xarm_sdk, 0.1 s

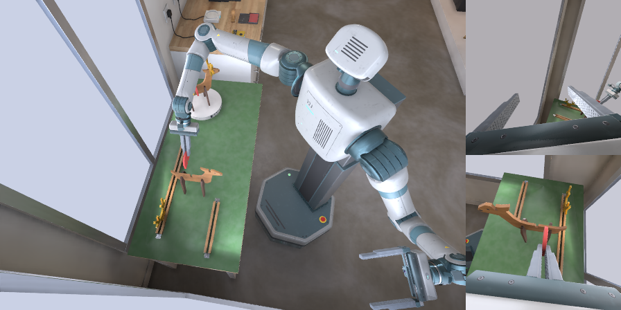R 573 -332 219, 26 33 -91, 79 -61 0, 8. L 301 498 466, 92 -39 -7, -34 -88 34, 128. Base. Camera 649 359 1340, -21 -44 -87, -87 49 -4
right.set_servo_cartesian([572.5, -331.9, 218.7, -179.9, -25.0, 52.0])
right.set_gripper_position(53)
left.set_servo_cartesian([300.9, 497.8, 466.4, 102.1, -69.9, 55.9])
left.set_gripper_position(850)
base.move(0.0, 0.0, 0.0)

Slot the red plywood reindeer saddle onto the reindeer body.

right.set_servo_cartesian([582.7, -279.8, 223.8, -179.8, -25.3, 52.1])
right.set_gripper_position(0)
left.set_servo_cartesian([301.0, 498.1, 466.3, 101.8, -69.9, 56.1])
